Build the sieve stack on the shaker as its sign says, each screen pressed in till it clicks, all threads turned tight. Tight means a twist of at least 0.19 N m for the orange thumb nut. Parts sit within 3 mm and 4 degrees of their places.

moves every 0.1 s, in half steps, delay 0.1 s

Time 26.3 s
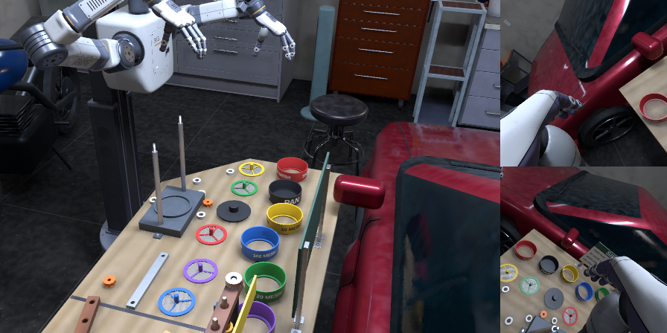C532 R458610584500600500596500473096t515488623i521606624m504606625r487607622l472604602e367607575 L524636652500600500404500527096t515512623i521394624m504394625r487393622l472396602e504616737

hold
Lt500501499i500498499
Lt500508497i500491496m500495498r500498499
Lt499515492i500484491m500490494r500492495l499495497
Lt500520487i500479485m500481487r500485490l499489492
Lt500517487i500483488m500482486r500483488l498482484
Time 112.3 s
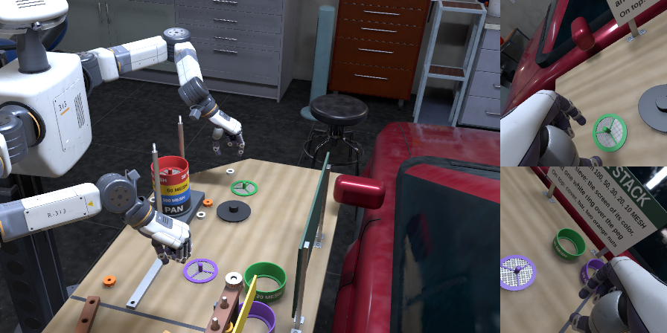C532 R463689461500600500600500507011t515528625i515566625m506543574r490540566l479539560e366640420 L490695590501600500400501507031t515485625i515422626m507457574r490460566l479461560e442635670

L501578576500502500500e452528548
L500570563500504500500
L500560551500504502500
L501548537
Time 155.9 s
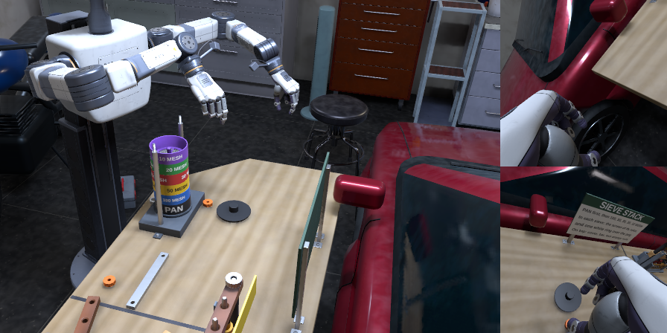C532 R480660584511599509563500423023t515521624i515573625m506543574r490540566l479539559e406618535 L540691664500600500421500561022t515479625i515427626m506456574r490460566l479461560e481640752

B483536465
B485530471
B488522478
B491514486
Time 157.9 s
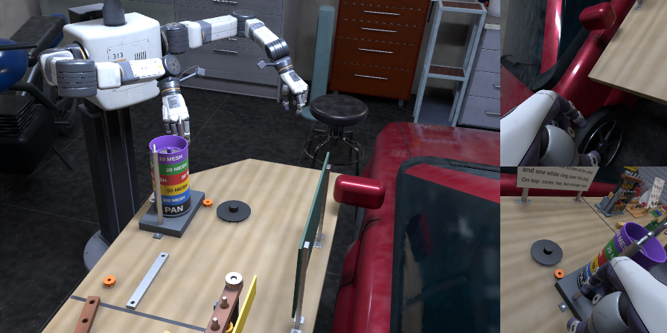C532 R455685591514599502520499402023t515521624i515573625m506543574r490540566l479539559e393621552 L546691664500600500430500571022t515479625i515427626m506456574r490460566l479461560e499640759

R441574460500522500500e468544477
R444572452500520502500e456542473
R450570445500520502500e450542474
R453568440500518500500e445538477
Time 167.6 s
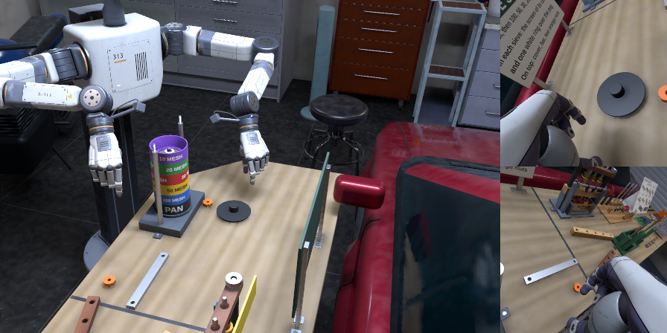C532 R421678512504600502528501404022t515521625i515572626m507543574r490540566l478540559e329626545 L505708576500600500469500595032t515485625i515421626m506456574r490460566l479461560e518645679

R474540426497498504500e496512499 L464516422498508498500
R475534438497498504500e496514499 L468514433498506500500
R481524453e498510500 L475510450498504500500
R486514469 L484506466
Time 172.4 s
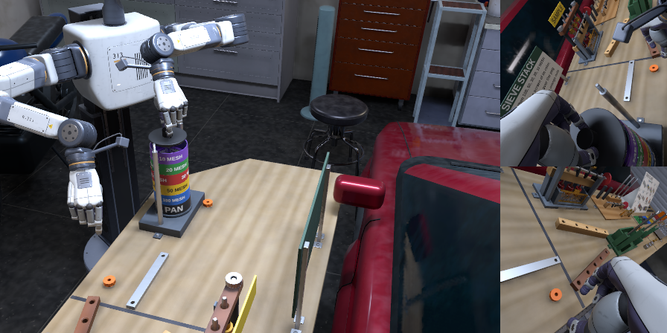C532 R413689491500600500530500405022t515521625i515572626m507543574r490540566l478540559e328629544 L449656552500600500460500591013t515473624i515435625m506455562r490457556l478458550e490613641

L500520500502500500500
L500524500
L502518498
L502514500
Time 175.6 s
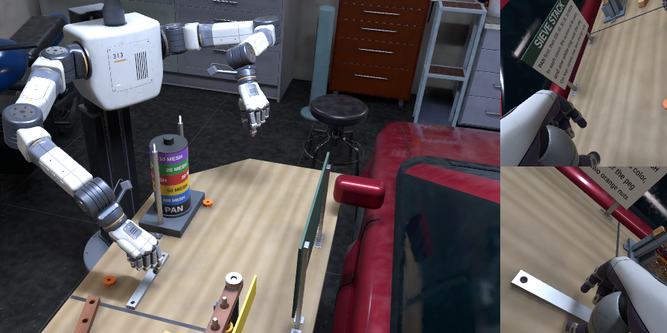C532 R441716482500600500594500467028t515517625i515576626m507543574r490540566l478540559e358650540 L507674592500600500460500591023t515479624i515427625m507457574r490460566l479461560e520628695

R504504499500494500500 L516504511
L506502503
hold
hold
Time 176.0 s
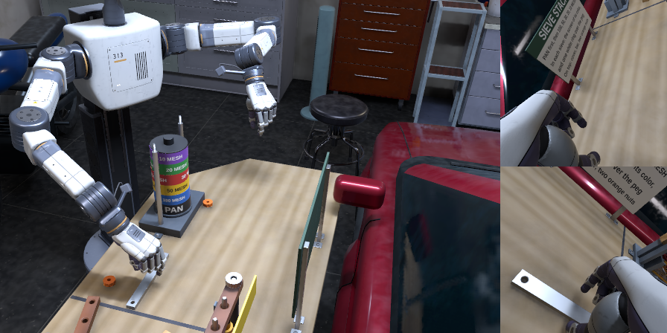C532 R443717482500600500596500472028t515517625i515576626m507543574r490540566l478540559e361652541 L511675596500600500460500591023t515479624i515427625m507457574r490460566l479461560e521630699

hold
hold
R498500498
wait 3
R502520500t500507500i500494500
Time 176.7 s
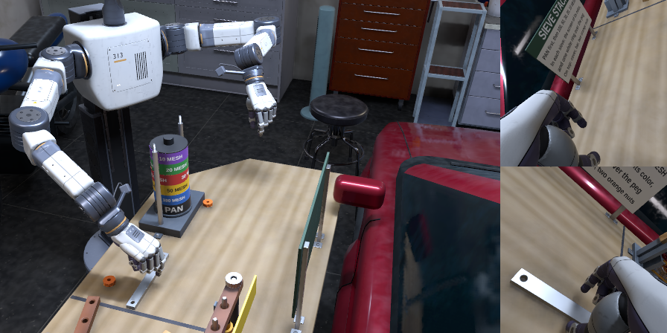C532 R442717481500600500596500472028t515517625i515576626m507543574r490540566l478540559e361652541 L511676596500600501460500591023t515479624i515427625m507457574r490460566l479461560e521630699

R502538500
R500538500t500506500i500494500
R500524500t500505500i500494500
R500512500t500505500i500494500
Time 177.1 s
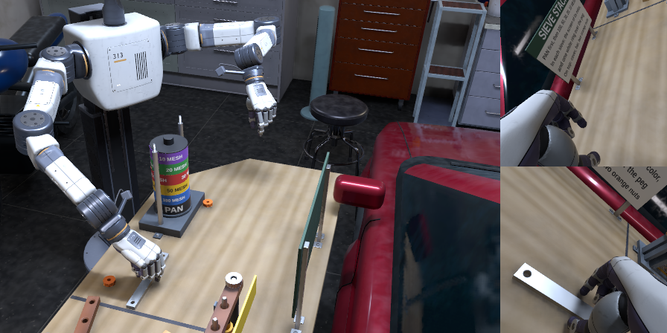C532 R443723481500600500596500472019t515523625i515571626m507543574r490540566l478540559e363655542 L511676596500600501460500591023t515479624i515427625m507457574r490460566l479461560e521630699

Rt500505500i500494500
Rt499506500i500493500
Rt500506500i501493500
R498506500500500502500t500501499i501492499
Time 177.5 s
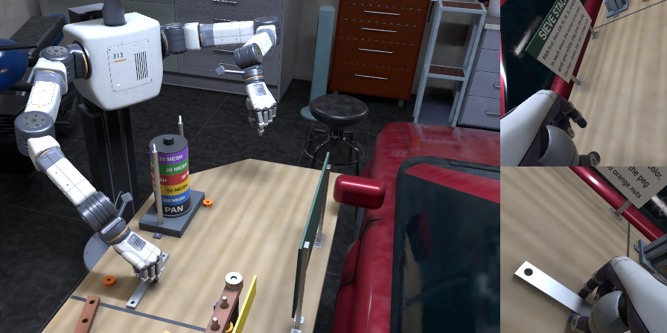C532 R443724481501600500596499472011t515528625i515565626m507543574r490540566l478540559e363656542 L511675596500600500460500591023t515479624i515427625m507457574r490460566l479461560e521630699

R498506500t501508497i502491497m500500499
Rt501516495i502484494m500500497r500500497l501500498
Rt502523493i503479492
Rm500500497r500500497l501501497
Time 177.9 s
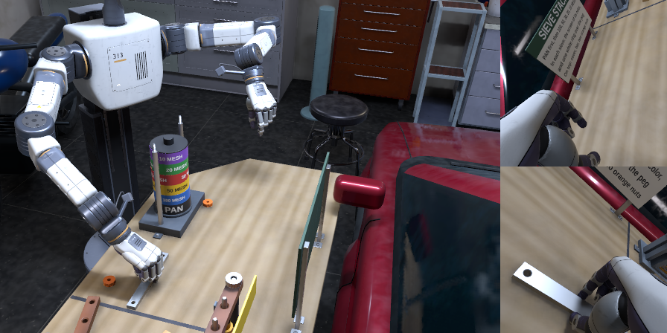C532 R443724481500600500596500472009t515529624i516562626m507543573r490540565l478540559e364656542 L511676596500600500460500591023t515479624i515427625m507457574r490460566l479461560e521630699

R496502499t502521493m500500497r500500497
R498486502m500500497l501500498e494482497
R501468504m500500497r500500497l500500498
R511444516
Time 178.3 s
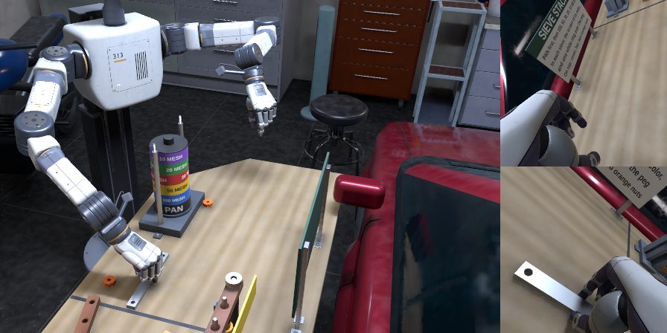C532 R443723482500600500596500472008t515530624i515562626m507544570r490540561l479540556e363655542 L511675596500600501460500591023t515479624i515427625m507457574r490460566l479461560e521630699

R517432530m500500497r500501497l500500498
R523418539
R528410544m500500497r500501498l500501498e483442495
R530406547
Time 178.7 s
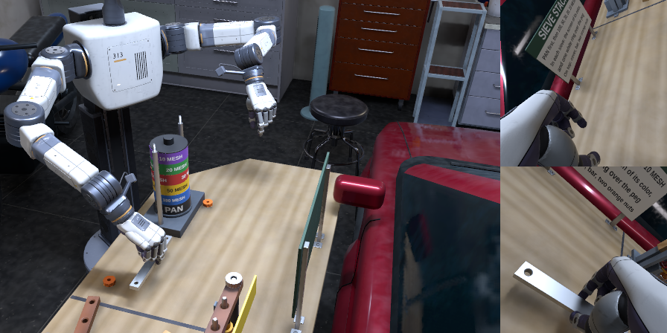C532 R446709487500600500596500472008t515530624i515562626m507544566r490541558l478540553e358646540 L511676596500600501460500591023t515479624i515427625m507457574r490460566l479461560e521630699

R530406547m500501498r500501498l500501498
R528408546
R526408546
R523408549500498500500e501448504
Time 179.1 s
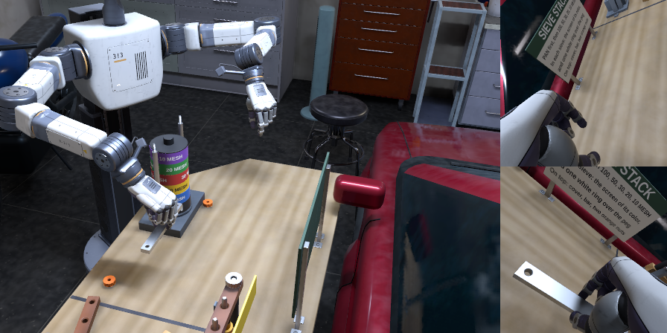C532 R452690497500600499596500472008t515530624i515562626m507545564r490542556l478541551e357635540 L511676596500600501460500591023t515479624i515427625m507457574r490460566l479461560e521630699

R523410551
R519412557
R517414560
R512418565
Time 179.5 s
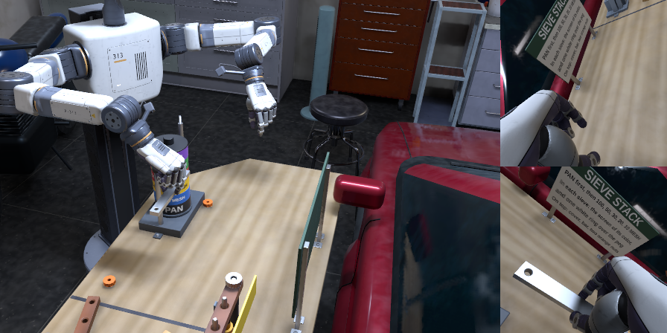C532 R457670508500600499596500473008t515530624i515562626m507545564r490542556l478541551e356625541 L511676596500600501460500591023t515479624i515427625m507457574r490460566l479461560e521630699

R506422575e492454511
R496432583e484456511
R489442589e478462510
R479458594e472470509
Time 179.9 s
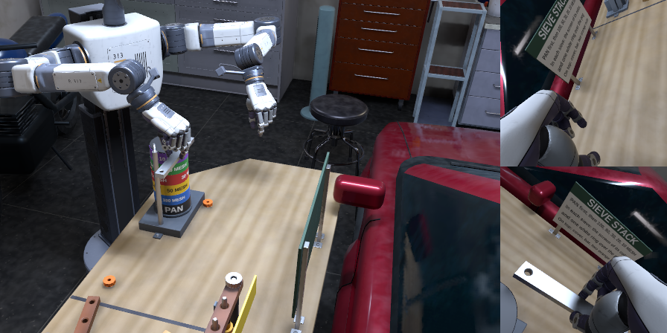C532 R458654523500600499596500473008t515530624i515562626m507545564r490542556l478541551e354615543 L511676595500600501460500591023t515479624i515427625m507457574r490460566l479461560e521630699

R471472594e467474510
R469486584502500500500
R472496572
R475502552
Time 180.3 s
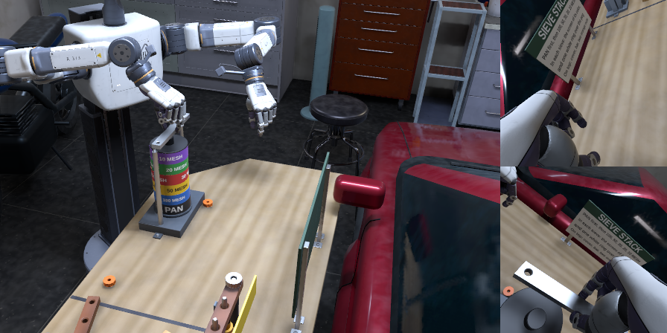C532 R453647543500600499596500472008t515530624i515562626m507545564r490542556l478541551e348610545 L511676596500600501460500591023t515479624i515427625m507457574r490460566l479461560e521630699

R483504535
R490502518
hold
hold
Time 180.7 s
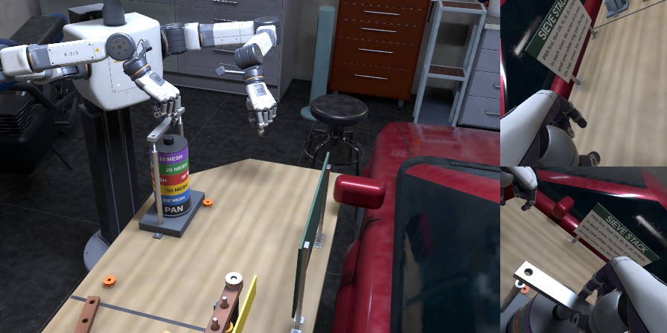C532 R449648552500600500596500472008t515530624i515562626m507545564r490542556l478541551e344610545 L511675596500600501460500591023t515479624i515427625m507457574r490460566l479461560e521630699

R502498500
hold
hold
hold
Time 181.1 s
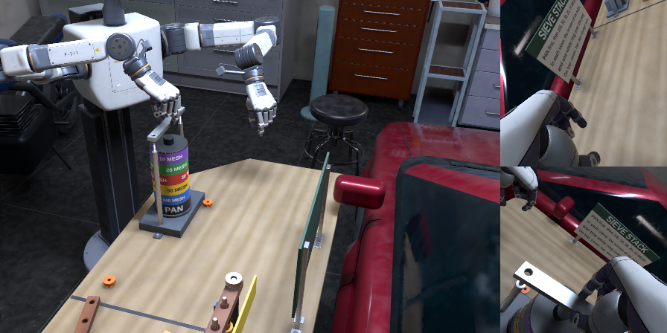C532 R449648552500600500596500472008t515530624i515562626m507545564r490542556l478541551e344610545 L511676596500600501460500591023t515479624i515427625m507457574r490460566l479461560e521630699

R500500502
hold
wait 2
R500504498500500498500
R500512498
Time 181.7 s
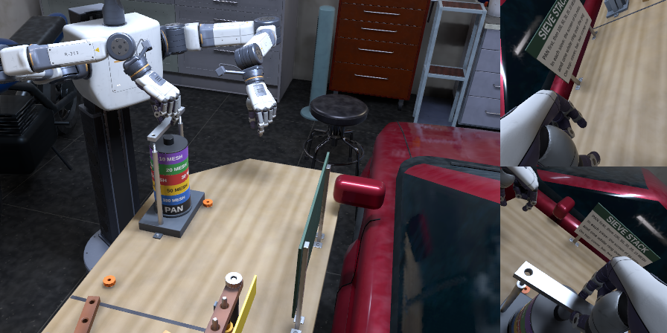C532 R449648552500600500596500473008t515530624i515562626m507545564r490542556l478541551e344610545 L511676596500600501460500591023t515479624i515427625m507457574r490460566l479461560e521630699

R500516500
R500516500
R498518500
R498522500
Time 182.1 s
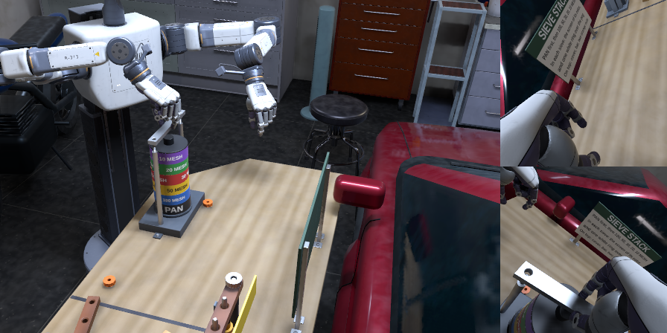C532 R449651552501600500596499473008t515530624i515562626m507545564r490542556l478541551e344611545 L511676596500600501460500591023t515479624i515427625m507457574r490460566l479461560e521630699

R500522500e498502500
R500520500
R500512500
R500508500
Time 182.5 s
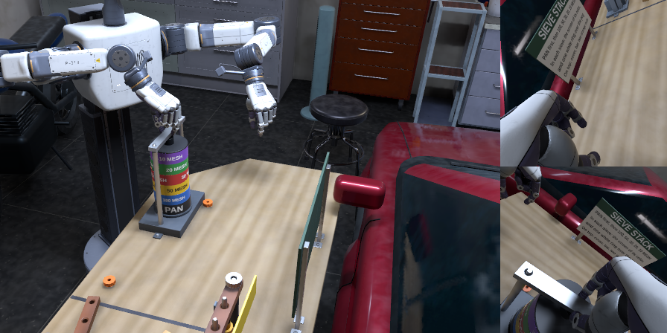C532 R449656552501600500596499473008t515530624i515562626m507545564r490542556l478541551e344612545 L511676596500600501460500591023t515479624i515427625m507457574r490460566l479461560e521630699

R500504500
hold
hold
Rt502515496i503484495m500500499r500501500
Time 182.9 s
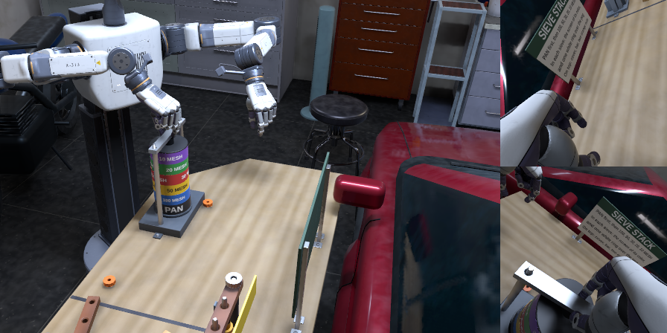C532 R449657552501600500596499473008t515530624i515562626m507545564r490542556l478541551e344613544 L511676596500600501460500591023t515479624i515427625m507457574r490460566l479461560e521630699

R500498500t501505499i501494499
R500496500t500499500i500501500m500500501r500499500
Rt500497500i499503500m500500501r500499500
Rt500495499i500505499
R500496500t500484500i500517499m500500503r500500503l500499504
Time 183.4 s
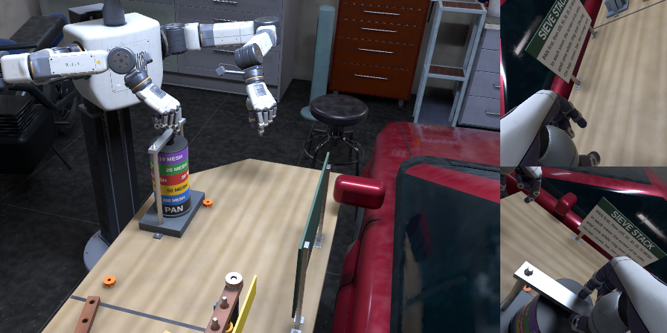C532 R449657552501600500596499473013t515527624i515565626m507545564r490542556l478541551e344613544 L511676596500600501460500591023t515479624i515427625m507457574r490460566l479461560e521630699

R500482500t500487500i500515499m499501504r500499504l500499503
R499468496i500509500m499499507r500499507l501498506
R494468470t500498500m500499507l500500503
R487476440m500499505r500500502l500500503
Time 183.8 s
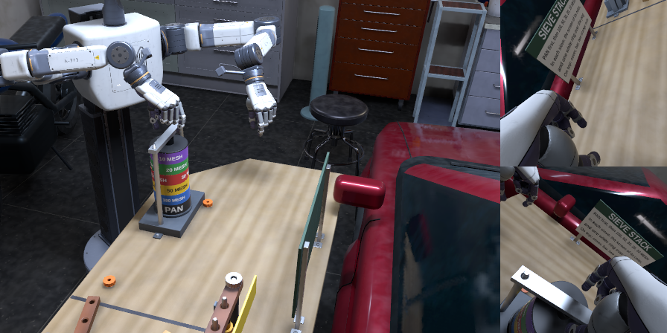C532 R449652551501600500596499473033t515514624i515580625m506544570r490540562l478540556e344612545 L511676596500600501460500591023t515479624i515427625m507457574r490460566l479461560e521630699

R480492417m500500503r500500502l500500502e480512498
R474508405r500500502e476518497
R468524402e478526496
R465536408500498500500r500500502l501500501e478530496
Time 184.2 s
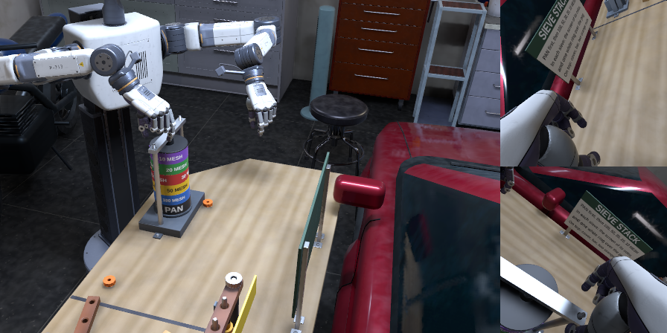C532 R444651533501600500596500473033t515514624i515579626m506544574r490540565l478540558e340614544 L511676596500600500460500591023t515479624i515427625m507457574r490460566l479461560e521630699

R466546412
R466554416
R464562424
R465568428
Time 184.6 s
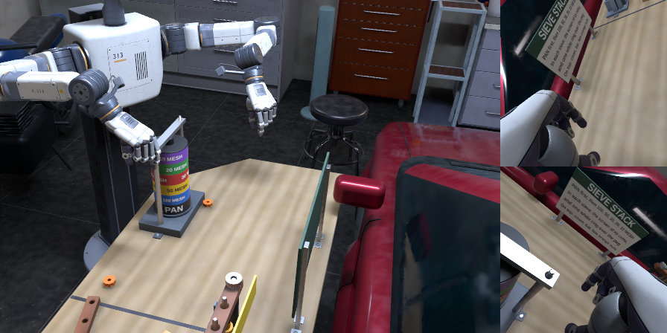C532 R437662514501600501596500474033t515514624i515579626m506544574r490540566l479540559e336621543 L511676596500600501460500591023t515479624i515427625m507457574r490460566l479461560e521630699

R466574432
R468578437e494528497
R469580441
R468584443
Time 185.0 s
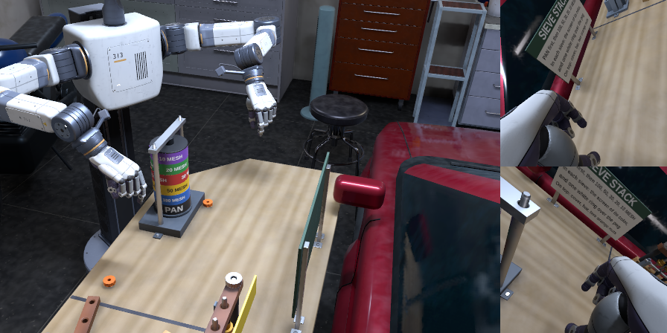C532 R429678500500600501596500473033t515514624i515579626m506544574r490540566l479540559e334629543 L511675596500600500460500591023t515479624i515427625m507457574r490460566l479461560e521630699

R470588445 L500500500
R472588448
R475588450
R477588453498502502500e519534498
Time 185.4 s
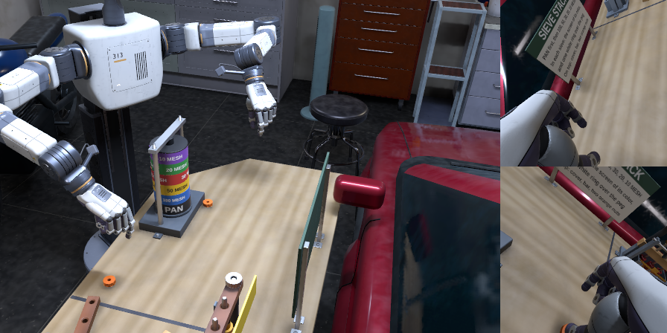C532 R423696488500600501596500474033t515514624i515579626m506544574r490540566l479540559e335637542 L511675596500600501460500591023t515479624i515427625m507457574r490460566l479461560e521630699

R479582459e523532496
R486568467e525532497
R491552474e523530498
R496536481e516520501
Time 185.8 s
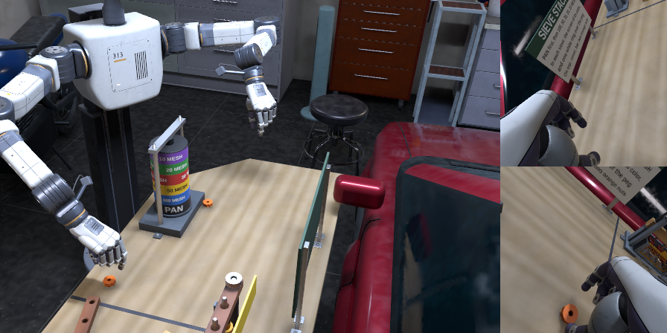C532 R419713480500600500596500473033t515514624i515579626m506544574r490540566l479540559e340645541 L511676596500600501460500591023t515479624i515427625m507457574r490460566l479461560e521630699

R496518489
hold
R500498500
hold
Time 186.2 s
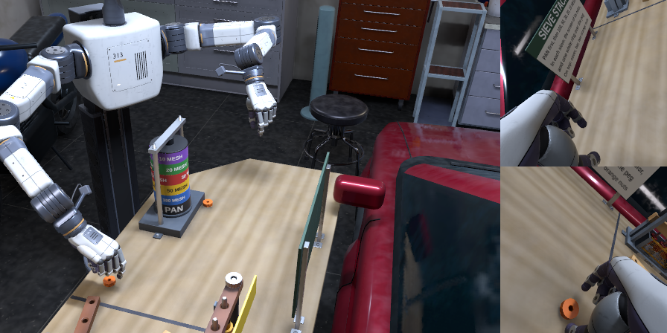C532 R419716478500600500596500473033t515514624i515579626m506544574r490540566l479540559e342647541 L511675596500600501460500591023t515479624i515427625m507457574r490460566l479461560e521630699

R500504500t500505500i500495500
R500520500
R500536500t500505500i500495500
R500538500t500504500i500494500
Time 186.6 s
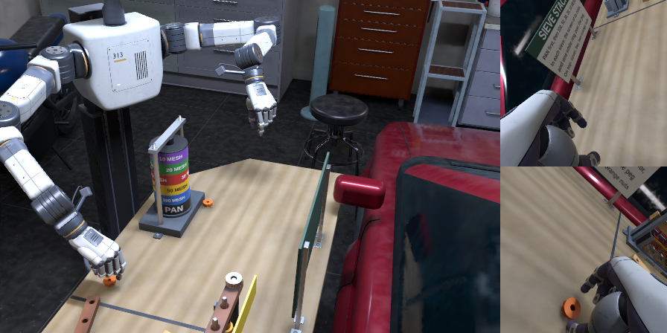C532 R419719478500600500596500473027t515518625i515575626m506544574r490540566l479540559e342648541 L511675596500600501460500591023t515479624i515427625m507457574r490460566l479461560e521630699

R500526500t500504500i500494500
R500512500t500504500i500494500
Rt500504500i500494500
Rt500505500i500494500
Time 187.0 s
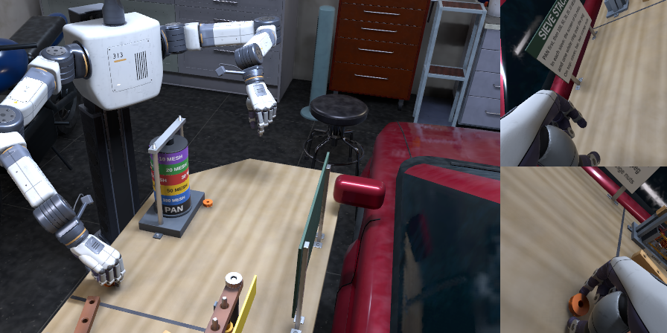C532 R418724478500600500596500473019t515523625i515569626m506544574r490540566l479540559e344651541 L511675596500600501460500591023t515479624i515427625m507457574r490460566l479461560e521630699

Rt500505500i500494500
Rt500503499i500496499
Rt500508498i501491497m500500498r500500498l500500499
Rt501513497i502487496m500500497r500500497l500500497
